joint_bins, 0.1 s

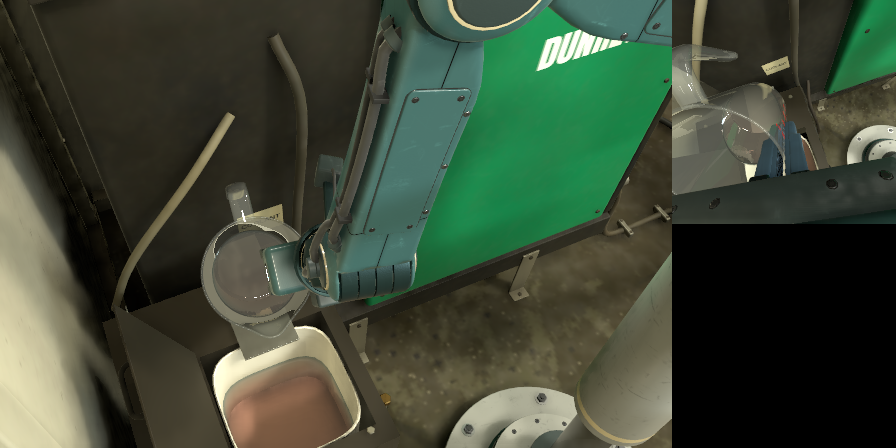R joints -34 67 112 34 -3 86, 424 96 166, 38 -42 -82, -78 -63 -4, 5. Camera 246 486 821, 20 -56 -81, -93 -36 1

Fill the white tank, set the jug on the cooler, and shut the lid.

122 139 123 138 129 139 0
